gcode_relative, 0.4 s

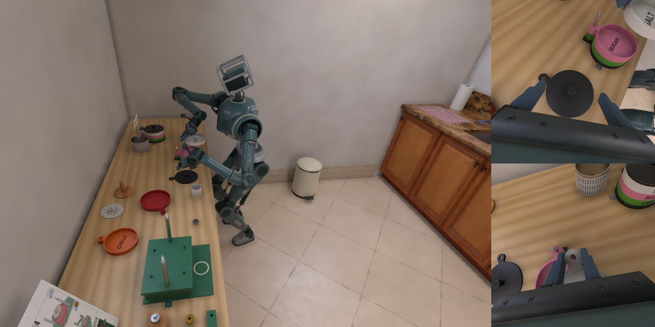R 381 -85 926, 59 -13 -79, -21 -98 0, 29. L 412 201 897, 14 -66 -74, -98 -20 -1, 100. Base. Camera 649 1483 1769, -36 -76 -55, -92 39 7

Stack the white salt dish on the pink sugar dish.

T1 G91 G1 X5.6 Y4.6 Z-0.5 A0.0 B-0.1 C-0.2 S0.0
